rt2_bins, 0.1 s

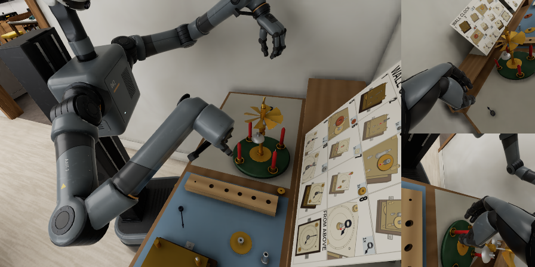R 478 -212 137, 37 12 -92, -35 93 -2, 40, tips 16 18 124, 26 75 125, 6 75 125, -13 40 66. L 682 121 284, 0 -1 -100, -65 76 -1, 15, tips 17 -31 123, 25 -63 124, 6 -63 124, -13 -41 67. Base. Camera 475 -691 629, -11 74 -66, 99 2 -14

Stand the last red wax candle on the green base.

0 115 116 125 123 140 126 148 128 128 128 128 128 128 128 128 128 128 128 128 128 128 128 128 128 128 216 128 128 128 128 128 128 128 128 128 128 128 128 128 128 128
